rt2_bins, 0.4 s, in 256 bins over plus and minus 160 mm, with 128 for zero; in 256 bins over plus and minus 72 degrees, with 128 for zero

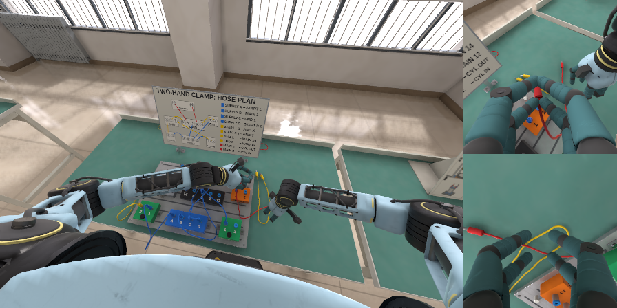R 357 -137 60, 0 0 -100, -75 66 0, 22, tips 18 -19 131, 19 19 131, -19 19 131, -19 -19 131. L 424 5 214, 44 -63 -64, -82 -58 0, 0, tips 18 2 130, 19 -7 132, -19 -8 133, -19 7 133. Base. Camera 126 14 766, 58 11 -81, 18 -98 0

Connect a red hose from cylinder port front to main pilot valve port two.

0 149 104 139 128 128 67 204 128 128 128 128 128 128 128 128 128 128 128 128 128 128 128 128 128 128 255 128 128 128 128 128 128 128 128 128 128 128 128 128 128 128
